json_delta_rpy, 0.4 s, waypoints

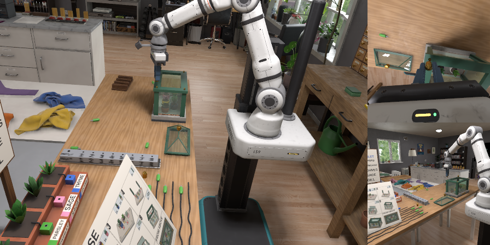R -111 -481 229, 0 0 -100, -97 -26 1, 17. Base. Camera 1162 -420 733, -86 5 -50, 2 100 8

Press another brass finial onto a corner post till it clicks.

{"arm": {"position": {"x": -5.0, "y": 4.7, "z": -18.9}, "rotation": {"roll": 0.1, "pitch": 0.2, "yaw": 0.0}, "grip": 0.07}}
